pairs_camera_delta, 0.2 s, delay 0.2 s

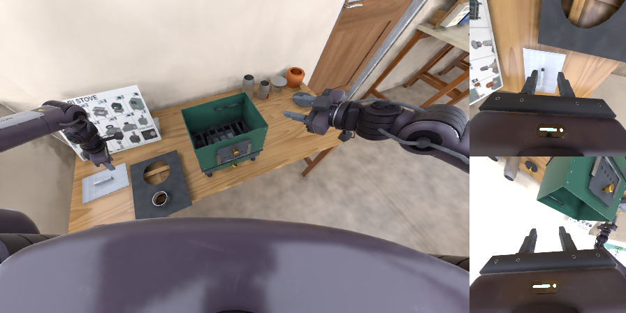R 178 -152 480, -61 -37 70, -55 83 -4, 45. L -551 31 695, -18 55 82, 49 77 -41, 40. Base. Camera 755, 0 -50 -86

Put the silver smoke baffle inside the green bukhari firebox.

R: position x=+33 y=-41 z=-31 rotation rx=-14.3 ry=-1.5 rz=+9.6 | L: position x=-70 y=+42 z=+34 rotation rx=-5.8 ry=-5.5 rz=+5.4 | base forward=+0 left=+0 turn_left=+0.0
